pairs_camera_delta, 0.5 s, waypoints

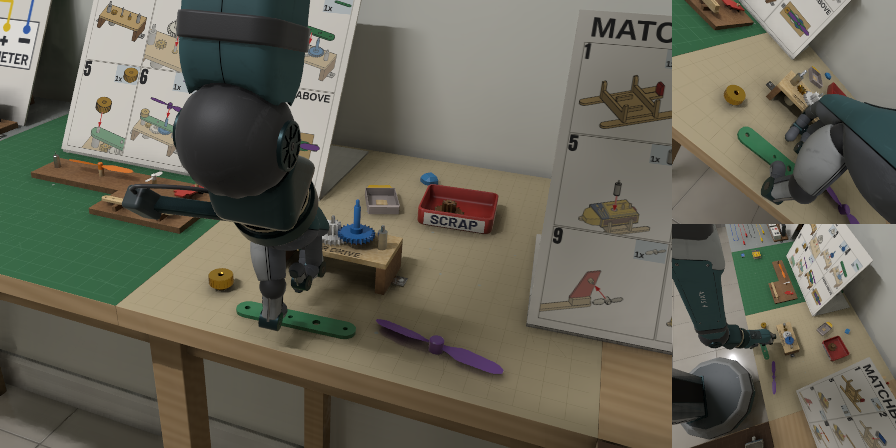R -42 78 609, -1 89 46, 33 -43 84, 19, tips 17 23 106, 17 71 107, 6 44 74. Base. Camera 364, 2 -89 -46

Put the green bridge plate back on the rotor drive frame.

position x=+0 y=+16 z=+9 rotation rx=+0.0 ry=-0.7 rz=-0.7 grip=+1 thumb thumb_x=+0 thumb_y=+0 thumb_z=+0 index index_x=+0 index_y=+0 index_z=+0 middle middle_x=+0 middle_y=+0 middle_z=+0
